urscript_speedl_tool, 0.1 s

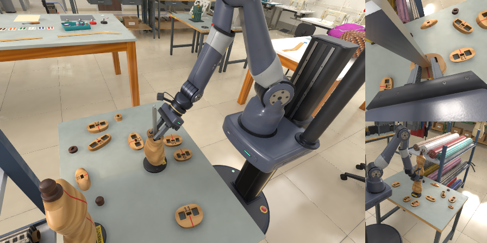R -63 519 521, -58 75 -32, -47 1 88, 27. Base. Camera 1448, 6 65 76, 100 -9 0

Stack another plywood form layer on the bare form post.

speedl(in_tool([0.000, 0.000, 0.000, 0.00, 0.00, 0.00]), a=5)
rq_move(255)
set_base([0.000, 0.000, 0.00])
